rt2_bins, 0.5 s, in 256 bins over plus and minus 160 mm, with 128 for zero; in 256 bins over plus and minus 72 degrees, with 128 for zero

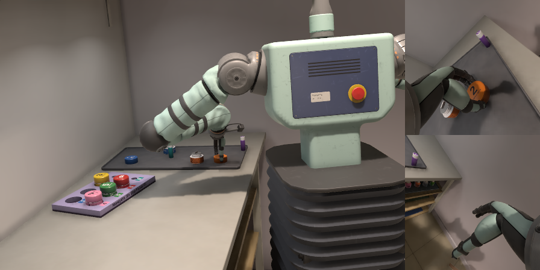R 379 -137 163, -1 0 -100, 100 0 -1, 81, tips 13 -10 103, 18 89 104, 3 90 105. L 407 269 23, 0 0 -100, -100 -6 0, 41, tips 12 -13 104, 20 -67 105, 4 -67 105. Base. Camera -1258 406 544, 97 -5 -25, -7 -99 -8

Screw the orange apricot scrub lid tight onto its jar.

0 128 128 128 128 128 128 0 128 128 128 128 128 128 128 128 128 132 149 166 128 128 166 171 127 134 132 128 126 129 128 125 130 128 128 128
